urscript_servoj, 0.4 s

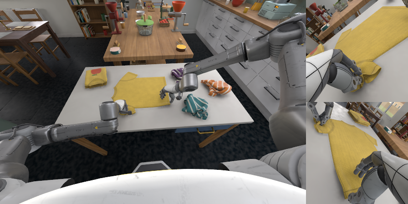R joints 91 56 -115 103 -119 17 -136, 570 -144 842, 0 -1 -100, 70 71 -1, 50, tips 13 18 134, 25 84 136, 6 84 136, -11 84 132. L joints 35 50 -72 132 10 -86 86, 502 150 818, 1 -1 -100, -100 1 -1, 0, tips 19 -53 131, 27 -62 136, 6 -52 132, -11 -53 132. Torso joints 720. Base. Camera 129 -8 1411, 60 -5 -80, -9 -100 0
servoj([1.5854, 0.9793, -2.0152, 1.8032, -2.0796, 0.2981, -2.3778]) # right
rq_move(133) # right
set_thumb([0.013, 0.018, 0.134]) # right
set_index([0.025, 0.084, 0.136]) # right
set_middle([0.006, 0.084, 0.136]) # right
set_ring([-0.011, 0.084, 0.132]) # right
servoj([0.6149, 0.8723, -1.2507, 2.3033, 0.1683, -1.4944, 1.5089]) # left
rq_move(255) # left
set_thumb([0.019, -0.053, 0.131]) # left
set_index([0.027, -0.062, 0.136]) # left
set_middle([0.006, -0.052, 0.132]) # left
set_ring([-0.011, -0.053, 0.132]) # left
set_torso([0.720])
set_base([0.000, 0.000, 0.0000])

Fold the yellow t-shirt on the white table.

servoj([1.8581, 0.7328, -2.4845, 1.7064, -2.0343, -0.1805, -2.3673]) # right
rq_move(134) # right
servoj([0.6137, 0.8701, -1.2531, 2.2987, 0.1677, -1.4923, 1.5085]) # left
set_thumb([0.022, -0.079, 0.116]) # left
set_index([0.021, -0.039, 0.126]) # left
set_middle([0.006, -0.049, 0.131]) # left
set_ring([-0.011, -0.054, 0.132]) # left
set_torso([0.721])
